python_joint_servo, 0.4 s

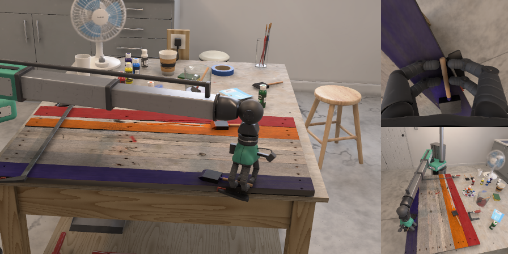R joints -33 280 301 -4 -91 102, 943 562 25, 3 -7 -100, 36 -93 7, 13, tips 18 -16 125, 18 14 128, -18 16 127, -18 -15 125. Torso joints 717. Camera 1855 -496 874, -67 61 -42, 67 75 3
arm.servo_j([-0.579, 0.280, 0.301, -0.073, -1.587, 1.778])
arm.gripper.move(0.013)
arm.move_thumb(0.018, -0.016, 0.125)
arm.move_index(0.018, 0.014, 0.128)
arm.move_middle(-0.018, 0.016, 0.127)
arm.move_ring(-0.018, -0.015, 0.125)
torso.move(0.717)

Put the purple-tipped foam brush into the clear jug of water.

arm.servo_j([-0.576, 0.279, 0.300, -0.070, -1.588, 1.779])
arm.gripper.move(0.000)
arm.move_thumb(0.018, -0.002, 0.122)
arm.move_index(0.018, -0.007, 0.117)
arm.move_middle(-0.018, -0.005, 0.118)
arm.move_ring(-0.018, 0.006, 0.117)
torso.move(0.716)
